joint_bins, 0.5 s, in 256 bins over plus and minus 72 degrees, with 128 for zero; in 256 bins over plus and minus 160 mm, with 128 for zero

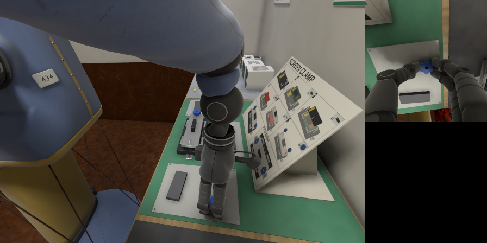R joints 119 41 -128 120 -68 10 -91, 654 -260 30, -1 -5 -100, -27 -96 5, 23, tips 0 -23 176, 15 22 178, -15 22 177. Torso joints 585. Camera 625 -549 445, -11 84 -53, 99 9 -6

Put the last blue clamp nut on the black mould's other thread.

130 128 129 128 127 130 128 12 128 130 127 128 127 127 128 127 127 128
